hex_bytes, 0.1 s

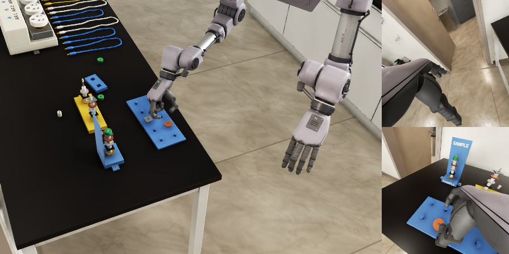R -30 1225 1298, 29 90 -33, -84 7 -55, 27, tips 16 18 108, 23 75 109, 5 44 74, -11 40 66, -27 38 59. L 349 969 897, 0 100 0, 55 0 84, 96, tips 15 12 123, 26 -105 124, 5 -106 125, -16 -106 122, -40 -102 103. Base. Camera 1285, 4 70 71, 100 -5 0

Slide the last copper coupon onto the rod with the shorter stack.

7F77E985C7F580180AB7B800800800800800800800800800800800800800800800800800800800800800000800800800800800800800800800800800800800800800800800800
